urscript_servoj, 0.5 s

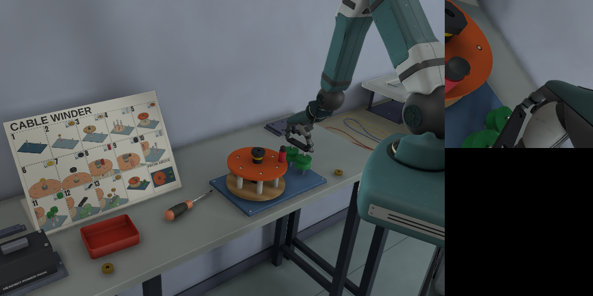R joints 37 38 133 -30 -20, 423 -266 119, -8 -20 -98, 94 -35 0, 60, tips 15 -5 125, 15 97 126, 6 44 68. Torso joints 792. Base. Camera 41 937 787, 42 -76 -49, -86 -50 3
servoj([0.6375, 0.6632, 2.3172, -0.5155, -0.3526])
rq_move(95)
set_thumb([0.015, -0.005, 0.125])
set_index([0.015, 0.097, 0.126])
set_middle([0.006, 0.044, 0.068])
set_torso([0.792])
set_base([0.000, 0.000, 0.0000])

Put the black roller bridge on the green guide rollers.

servoj([0.6371, 0.6906, 2.3069, -0.5325, -0.3521])
rq_move(135)
set_thumb([0.015, -0.001, 0.125])
set_index([0.015, 0.094, 0.127])
set_middle([0.006, 0.044, 0.067])
set_base([0.000, 0.000, -0.0005])
